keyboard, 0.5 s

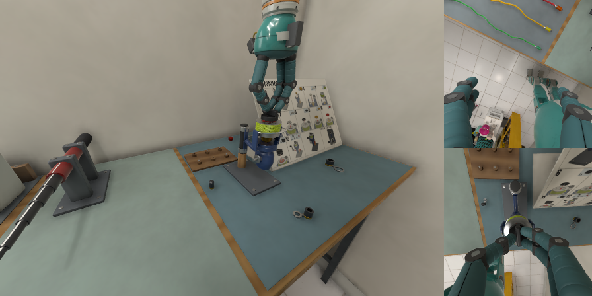R 105 55 333, 4 100 3, 87 -5 49, 7, tips 0 -12 145, 12 12 147, -12 13 148. L -369 -64 -211, 0 100 1, 62 0 78, 126, tips 0 75 145, 12 -74 147, -12 -74 147. Base. Head -46 26. Camera 273, 0 43 90, 100 0 0

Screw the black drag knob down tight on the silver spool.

R> d1 r10 s1 q33 z8 thumb 0 -4 0 index 0 4 -1 middle 0 4 0
